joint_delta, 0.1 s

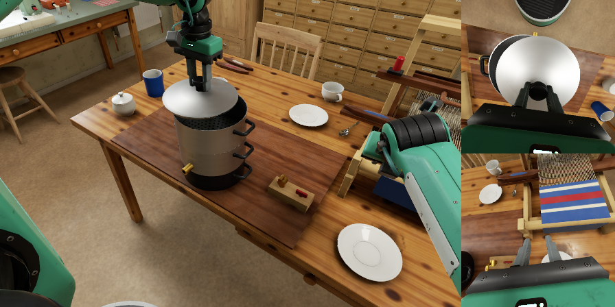R joints 66 56 -68 99 -123 60 34, 721 -329 220, 61 12 -78, 18 -98 -1, 32. L joints 107 31 -104 96 -76 84 -111, 599 124 300, -1 1 -100, -11 99 1, 33. Torso joints 644. Base. Camera 161 -357 661, 55 48 -68, 65 -76 0

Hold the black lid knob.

R500500500500500499500500 L498489502495500499505467 B500500500
